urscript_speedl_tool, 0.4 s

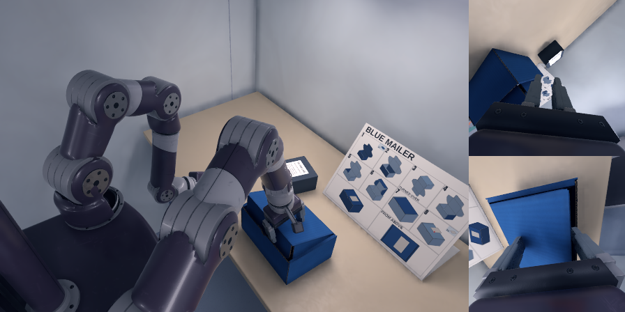R 130 807 610, 19 97 12, -83 22 -52, 94. L -51 788 760, 76 45 47, 1 -73 68, 24. Base. Camera 951, -2 66 75, 100 3 0

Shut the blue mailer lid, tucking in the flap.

speedl(in_tool([-0.009, 0.013, -0.024, -0.08, 0.02, 0.01]), a=5) # right
rq_move(0) # right
speedl(in_tool([0.000, 0.000, 0.000, 0.00, 0.00, 0.00]), a=5) # left
rq_move(190) # left
set_base([0.000, 0.000, 0.000])
